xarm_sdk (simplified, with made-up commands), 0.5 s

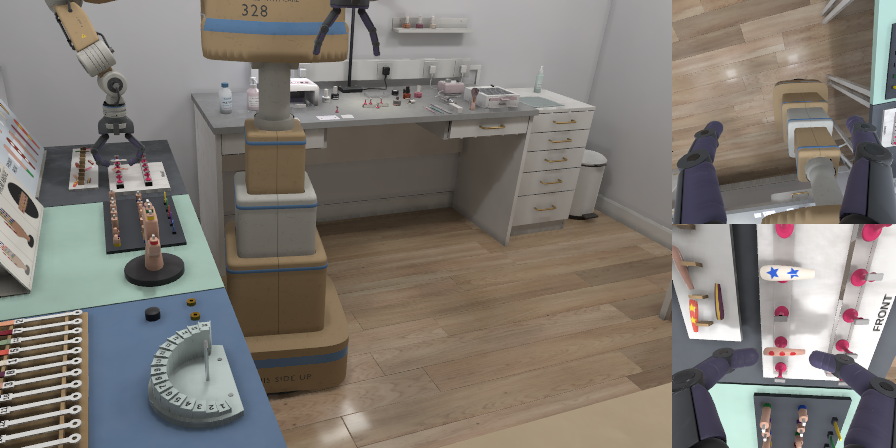R 166 -454 819, 2 -2 -100, -17 99 -3, 47, tips 0 -32 130, 0 32 130. L 386 136 1187, 0 0 -100, 0 -100 0, 126, tips 0 75 146, 0 -74 147. Base. Camera 1802 -174 1412, -88 19 -43, 19 98 5
right.set_servo_cartesian([166.3, -453.6, 818.6, -178.5, 0.9, -170.2])
right.set_gripper_position(319)
right.move_thumb(0.0, -32.2, 130.2)
right.move_index(0.0, 31.7, 130.4)
left.set_servo_cartesian([386.0, 136.3, 1186.9, -179.9, 0.1, 0.0])
left.set_gripper_position(850)
left.move_thumb(0.0, 74.6, 146.0)
left.move_index(0.0, -74.0, 146.6)
base.move(0.0, 0.0, 0.0)

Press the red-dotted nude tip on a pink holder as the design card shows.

right.set_servo_cartesian([170.5, -467.8, 819.0, -178.9, 0.5, -170.2])
right.move_thumb(0.0, -32.3, 130.2)
right.move_index(0.0, 31.8, 130.3)
left.set_servo_cartesian([385.8, 136.2, 1186.9, -180.0, 0.1, 0.0])
base.move(0.0, 0.1, 0.0)
